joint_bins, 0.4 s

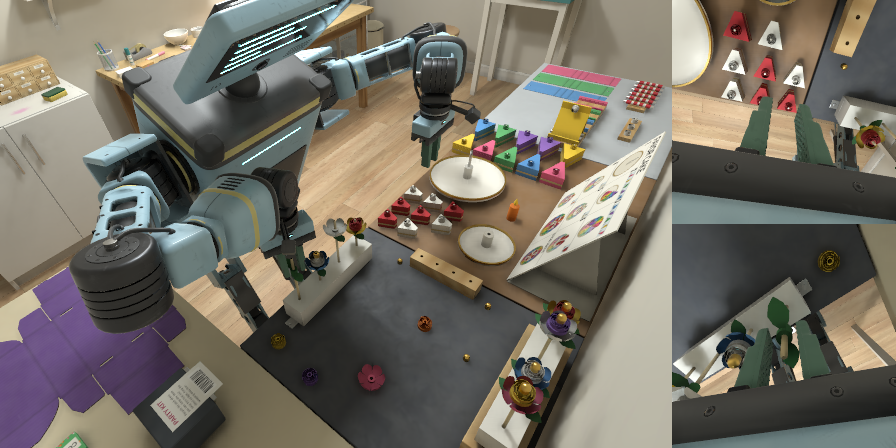R joints 132 32 -104 142 -87 78 -50, 293 -116 169, 7 -2 -100, -37 -93 0, 25. L joints 130 67 -90 128 -76 98 -118, 376 292 249, 0 1 -100, 0 -100 -1, 24. Torso joints 431. Base. Camera 760 -457 819, -51 53 -68, 76 64 -7

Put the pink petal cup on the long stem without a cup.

136 131 140 127 146 133 121 59 128 128 128 128 128 128 128 56 128 128 128 128
